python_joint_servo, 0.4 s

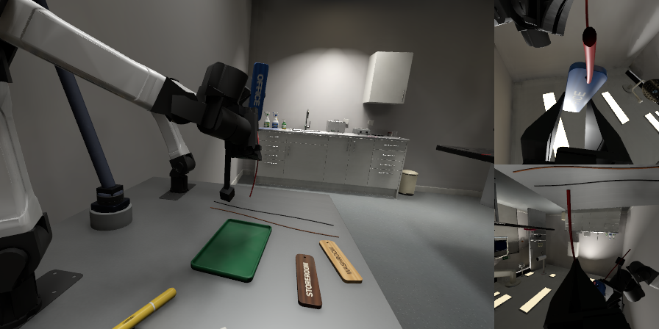R joints 35 -6 121 -7 58 -24, 384 16 211, 37 89 -26, -92 30 -25, 0. L joints 6 -25 141 -62 41 31, 356 125 361, 45 -81 39, 88 47 -3, 39. Camera 435 -555 317, -13 97 -21, 99 15 6
right.servo_j([0.608, -0.099, 2.104, -0.121, 1.020, -0.427])
right.gripper.move(0.000)
left.servo_j([0.105, -0.444, 2.458, -1.074, 0.717, 0.538])
left.gripper.move(0.039)

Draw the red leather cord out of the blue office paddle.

right.servo_j([0.505, -0.263, 2.023, 0.392, 0.947, -0.519])
left.servo_j([0.061, -0.468, 2.470, -1.073, 0.705, 0.554])
left.gripper.move(0.029)
